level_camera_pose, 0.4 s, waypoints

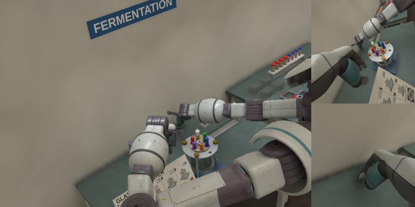R -3 1350 1723, -23 97 5, 22 0 98, 4, tips 19 40 153, 26 74 154, 9 55 82. L -52 1046 1184, -1 100 0, -17 -1 -99, 30, tips 22 -33 153, 34 -84 155, 9 -83 154. Base. Camera 1378, -7 55 83, 99 12 0
R499838681477597505522500598004t500500500i500500500m500500500 L487762546499600500483499401030t500500500i500500500m500500500 B500500500

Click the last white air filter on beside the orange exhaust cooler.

R501827675476597502510500599000t507533487i504469486m500501496 L487762546499600500483499401031i499500500m499500500
